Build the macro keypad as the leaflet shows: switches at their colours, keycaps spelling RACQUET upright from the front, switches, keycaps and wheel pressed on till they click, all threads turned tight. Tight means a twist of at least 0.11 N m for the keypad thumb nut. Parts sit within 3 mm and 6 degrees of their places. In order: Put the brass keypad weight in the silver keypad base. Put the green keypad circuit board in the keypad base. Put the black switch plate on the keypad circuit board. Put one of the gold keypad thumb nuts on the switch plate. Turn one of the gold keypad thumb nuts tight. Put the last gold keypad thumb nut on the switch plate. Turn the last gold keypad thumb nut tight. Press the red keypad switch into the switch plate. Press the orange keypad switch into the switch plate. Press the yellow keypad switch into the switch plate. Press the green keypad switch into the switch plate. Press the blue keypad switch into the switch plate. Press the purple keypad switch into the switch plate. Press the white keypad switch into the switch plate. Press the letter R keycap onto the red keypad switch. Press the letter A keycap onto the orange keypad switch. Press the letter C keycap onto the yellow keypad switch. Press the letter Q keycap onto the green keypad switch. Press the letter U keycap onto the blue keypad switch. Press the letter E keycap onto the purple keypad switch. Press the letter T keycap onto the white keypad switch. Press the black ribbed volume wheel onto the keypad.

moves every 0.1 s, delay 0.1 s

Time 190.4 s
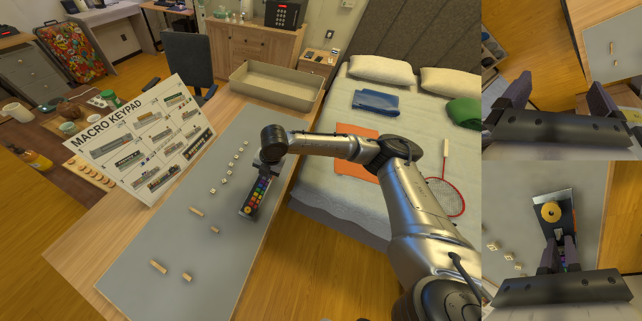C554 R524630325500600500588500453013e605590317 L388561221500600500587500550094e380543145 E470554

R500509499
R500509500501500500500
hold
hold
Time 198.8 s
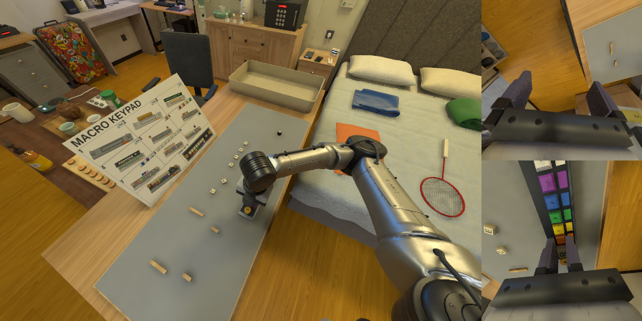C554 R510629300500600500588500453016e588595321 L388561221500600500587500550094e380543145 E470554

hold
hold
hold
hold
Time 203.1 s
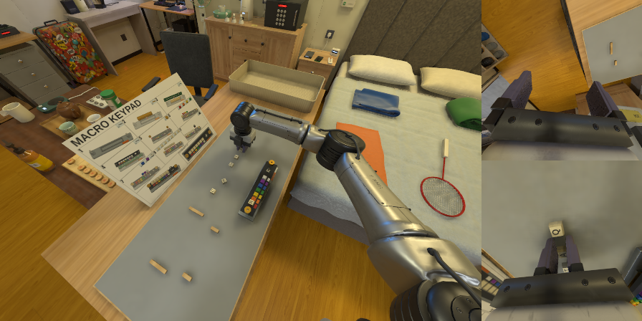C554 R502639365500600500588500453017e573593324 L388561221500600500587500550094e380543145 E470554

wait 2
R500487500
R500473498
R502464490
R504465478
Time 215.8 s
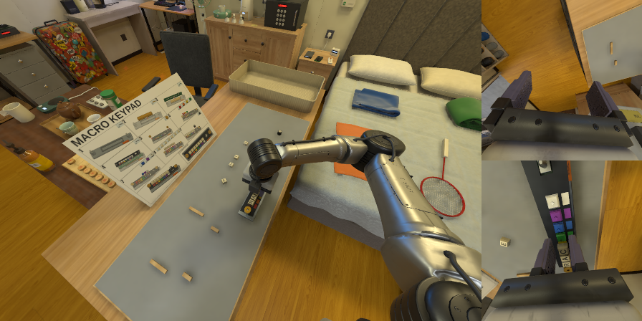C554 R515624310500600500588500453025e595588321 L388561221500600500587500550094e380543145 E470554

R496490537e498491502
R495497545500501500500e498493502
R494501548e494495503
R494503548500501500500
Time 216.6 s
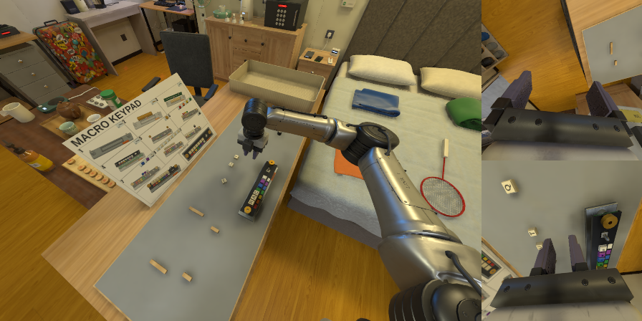C554 R510623350500600499587500451025e587585324 L388561221500600500587500550094e380543145 E470554

R494504548
R494507546
R495512542501501500500
R496517530e480501502
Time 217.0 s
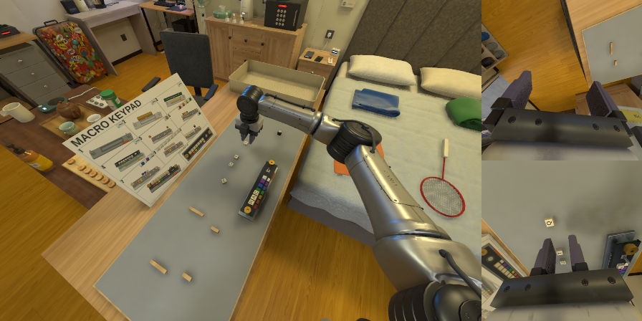C554 R508626370500600499587500450025e576585326 L388561221500600500587500550094e380543145 E470554

R498519518
R499514509
hold
hold
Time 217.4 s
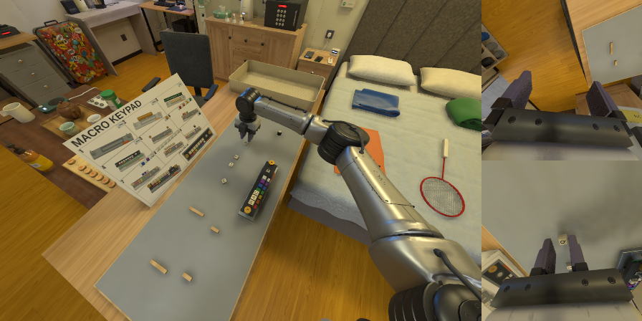C554 R507632375500600500587500450025e573587326 L388561221500600500587500550094e380543145 E470554

hold
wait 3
R501508500500499500500
R501515500500497500500
R501518500
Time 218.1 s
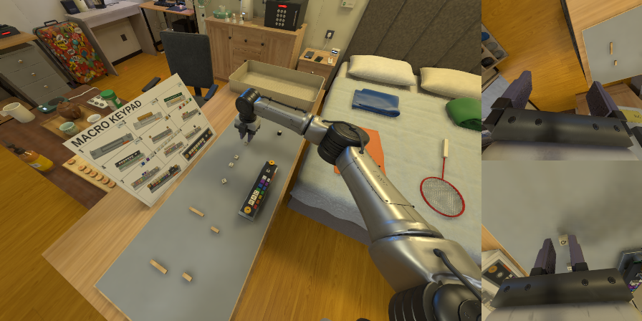C554 R507634375500600500587500451025e573588325 L388561221500600500587500550094e380543145 E470554

R500516500
R500509500
R500504500
hold
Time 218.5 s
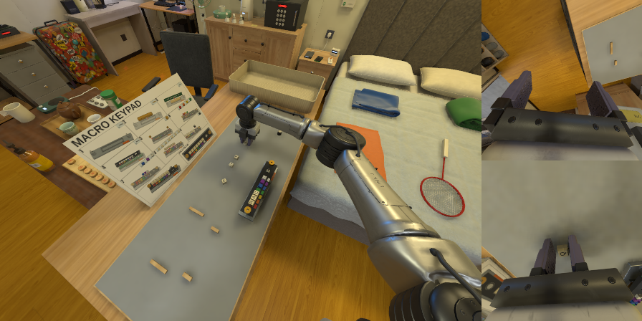C554 R507639375500600500588500452025e572590325 L388561221500600500587500550094e380543145 E470554

hold
R500500500500500500475
hold
hold
hold
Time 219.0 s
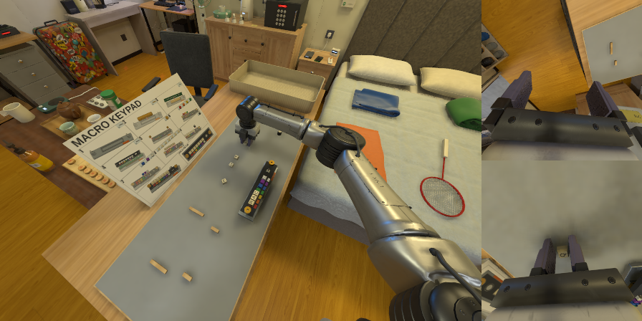C554 R507640375500600500588500452018e572590325 L388561221500600500587500550094e380543145 E470554

hold
hold
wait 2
R500489500
R500477499
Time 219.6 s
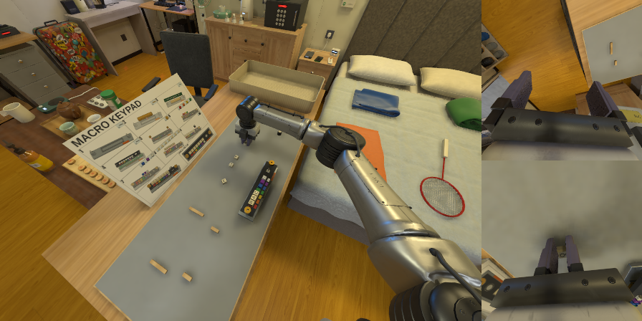C554 R507638375500600500588500452017e572590325 L388561221500600500587500550094e380543145 E470554

R501466495
R502464487
R505476471e521489500
R507491457
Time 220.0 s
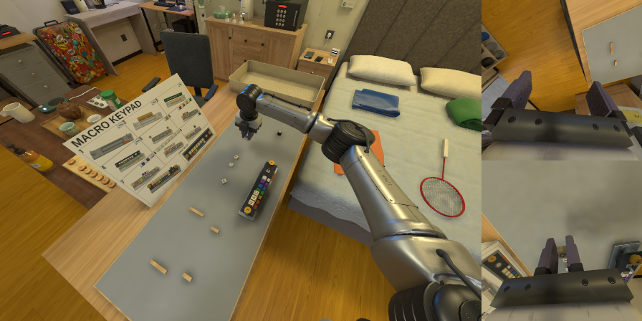C554 R508624368500600501588501452017e578584325 L388561221500600500587500550094e380543145 E470554

R508500451
R507501450
R507501452
R508501451
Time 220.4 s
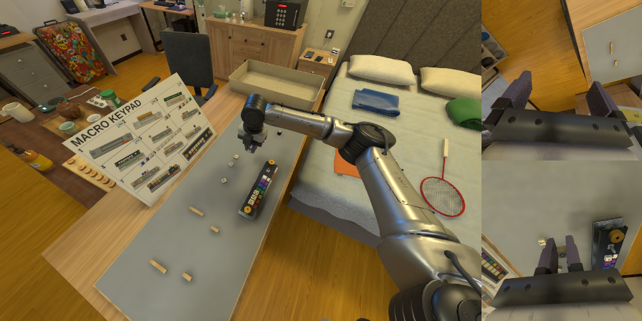C554 R512624347500600501588501452017e590586323 L388561221500600500587500550094e380543145 E470554

R508501451
R508501451e516501495
R507501452e512500496
R507501454e507500497
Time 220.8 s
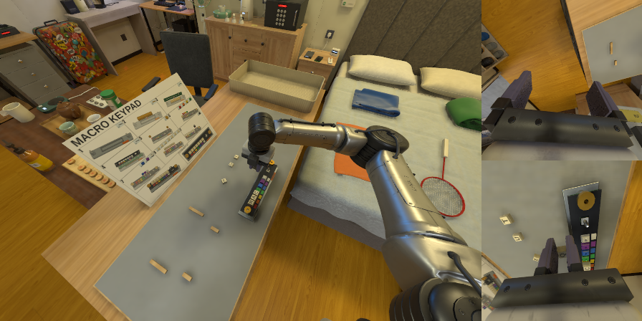C554 R515624326500600501588501452017e597586321 L388561221500600500587500550094e380543145 E470554

R506501462
R504501472
R502501484499499500500
hold
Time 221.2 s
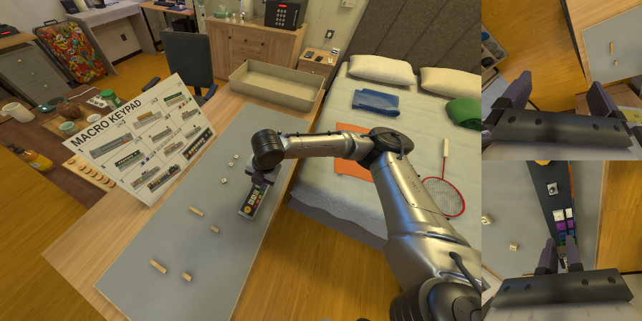C554 R517624313500600500588500453017e598587320 L388561221500600500587500550094e380543145 E470554

R500500499
hold
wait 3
R499506500
R499512500
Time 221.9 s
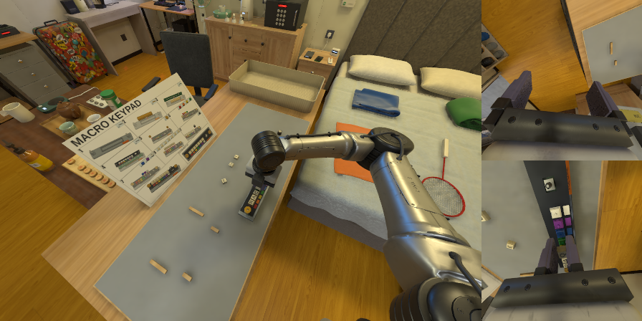C554 R517624313500600500588500453017e598587320 L388561221500600500587500550094e380543145 E470554

R500512500
R500507500
R500503500
hold
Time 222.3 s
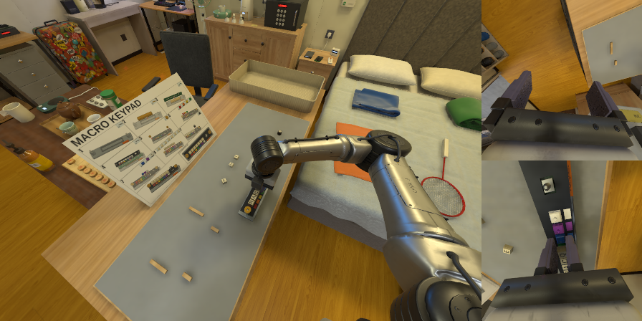C554 R517628313500600500588500453017e598589320 L388561221500600500587500550094e380543145 E470554

R500502500
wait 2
R500505500
R500508500
R500508500
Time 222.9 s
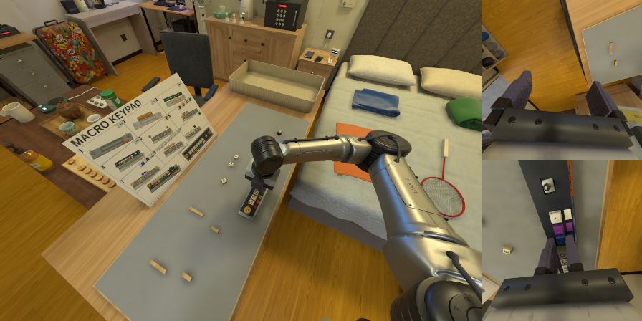C554 R517629313500600499588500453017e598589320 L388561221500600500587500550094e380543145 E470554

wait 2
R499504499
R499501499501501500510
R499500499501501500509
R499500500500500500500
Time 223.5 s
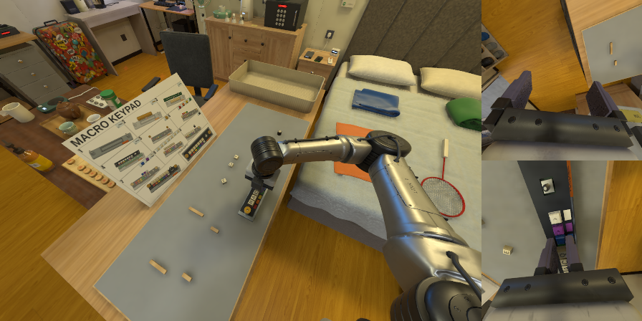C554 R517629313500600500588500453017e598589320 L388561221500600500587500550094e380543145 E470554

hold
hold
hold
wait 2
R499490501
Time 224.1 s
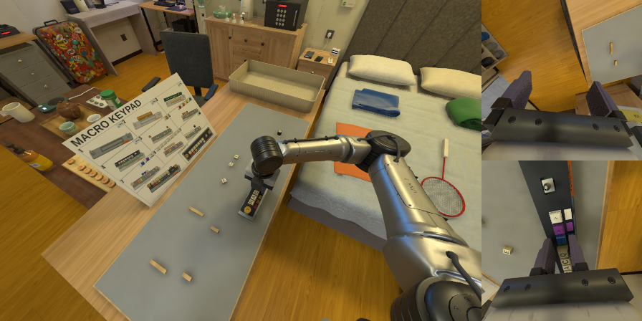C554 R517629313500600500588500453026e598589320 L388561221500600500587500550094e380543145 E470554

R497481504
R488482515
R479489527
R473497534
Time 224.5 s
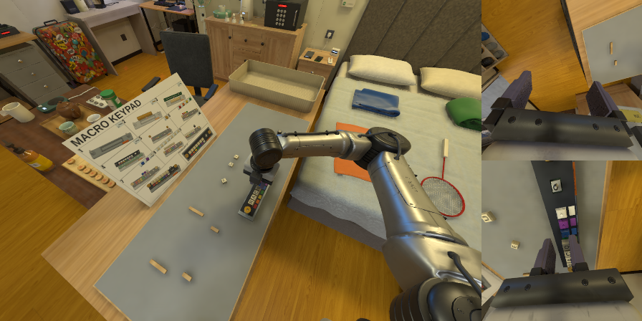C554 R513622317500600500588500453026e593587322 L388561221500600500587500550094e380543145 E470554

R471501537
R471504537e469498507
R471505537501499500500
R472507536
